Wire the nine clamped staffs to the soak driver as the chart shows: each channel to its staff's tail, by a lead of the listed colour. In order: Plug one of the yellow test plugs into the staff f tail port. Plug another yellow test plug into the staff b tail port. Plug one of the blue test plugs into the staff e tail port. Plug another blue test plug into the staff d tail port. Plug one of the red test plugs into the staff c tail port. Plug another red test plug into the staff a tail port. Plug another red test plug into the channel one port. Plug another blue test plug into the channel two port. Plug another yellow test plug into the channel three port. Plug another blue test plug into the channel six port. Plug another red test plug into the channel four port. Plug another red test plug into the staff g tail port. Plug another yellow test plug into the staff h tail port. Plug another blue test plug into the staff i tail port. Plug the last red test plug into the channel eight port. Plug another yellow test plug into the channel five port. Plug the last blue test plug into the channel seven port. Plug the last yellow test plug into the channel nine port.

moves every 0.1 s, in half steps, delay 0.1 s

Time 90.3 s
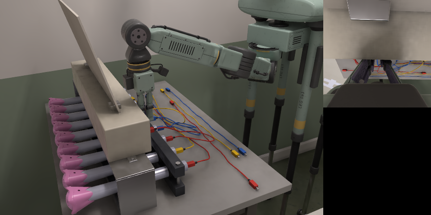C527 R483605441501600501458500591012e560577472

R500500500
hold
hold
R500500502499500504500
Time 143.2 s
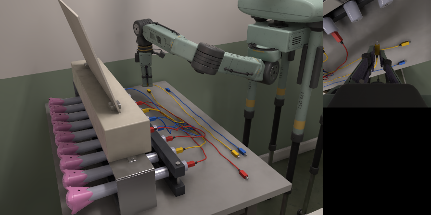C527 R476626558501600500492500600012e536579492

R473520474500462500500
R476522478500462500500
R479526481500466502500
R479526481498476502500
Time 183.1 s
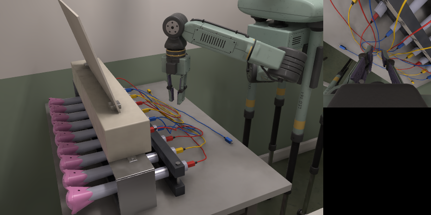C527 R512610479499600500406499534023e599577462

R575530487500460500500e583506500
R575530487500460500500e586504506
R575528487502462498500
R575530487502462498500
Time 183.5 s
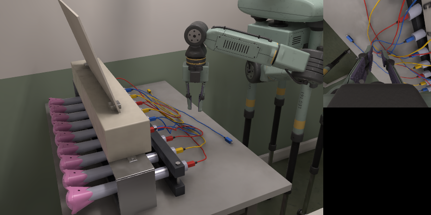C527 R528616477499600500400499505023e617579463

R575530487500462500500
R575532487500462500500
R571534488502462500500
R563542487502460498500e569512525
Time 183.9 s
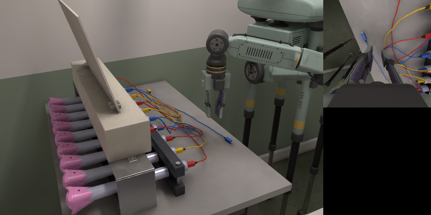C527 R544623474499600500403499477023e634583466

R553550489500462498500e559510525
R530546495500470498500
R512540498500478500500
R500524500500490500500
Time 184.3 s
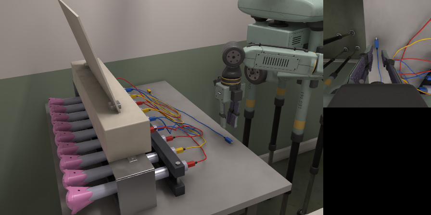C527 R553633472500600500411500454023e643585470

R500510500500496500500
hold
R500498500
hold
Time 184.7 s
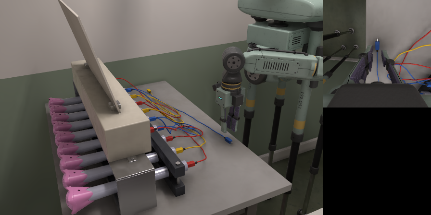C527 R553635472500600500413500451023e643586470

hold
hold
R498512500
R498526500
R498536500
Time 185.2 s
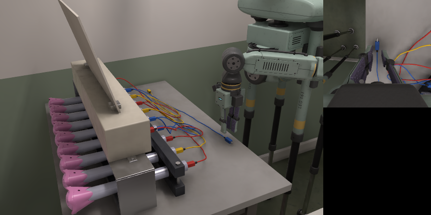C527 R553637472500600500413500451023e643587469

R500538500
R500532500
R500526500
R500514500
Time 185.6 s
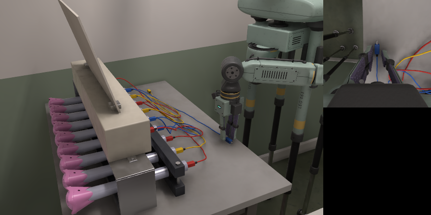C527 R553644472500600500413500451023e643590468

hold
hold
R500500500500500500477
hold
hold
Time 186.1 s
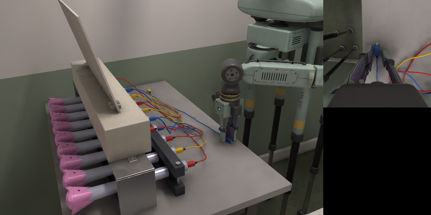C527 R553645472500600500413500451021e643591468

hold
hold
hold
hold
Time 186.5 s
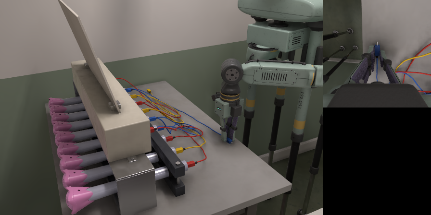C527 R553645472500600500413500451012e643591468

hold
R499476504500502500500e494484503
R495450507500506500500e495470505
R490430512500516500500
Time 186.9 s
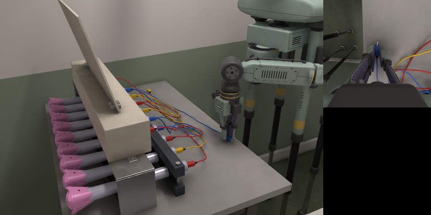C527 R552640473500600500412499453012e643588469

R479422518502528500500
R462430525502536498500
R444444532500538498500
R429458536500538500500
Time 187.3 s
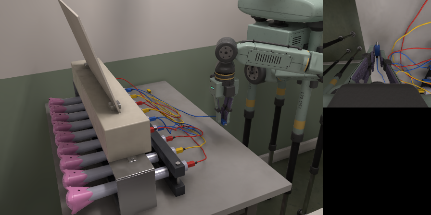C527 R545626478500600500403500474012e633582466

R422466542500538500500e414474480
R420474542500538500500
R422476542500536502500
R424476543500536502500
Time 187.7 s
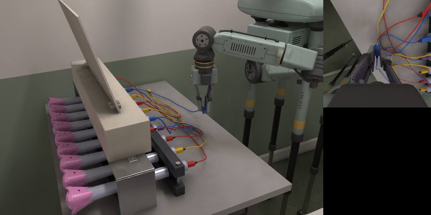C527 R528619487501600500400501502012e613577463

R426476545500536502500
R425476549500538502500
R427476549500536500500e413484511
R427476549500536500500e412482517
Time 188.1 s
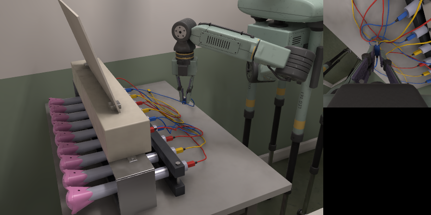C527 R513614497501600500404501528012e593575463

R427474549500538502500e412488519
R425474549500538502500e413492523
R424476545500536502500e414492529
R424476541500536502500e416494532
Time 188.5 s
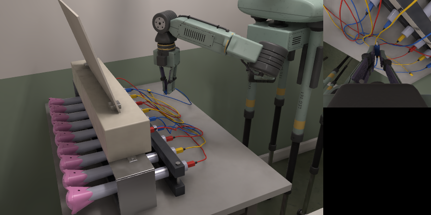C527 R497609507501600501415501553012e574572468

R421476536498536502500e417496536
R418476530498536502500e418496542
R414476529500538502500e417498548
R415480522500536502500e423500551
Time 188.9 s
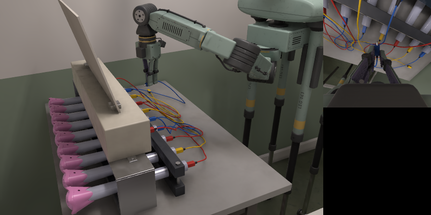C527 R480603514501600501433500574012e556572477

R414486518498536502500e424502555
R413500511498536502500e430508554
R416512504498534502500e436514551
R432520495500524502500e454516538
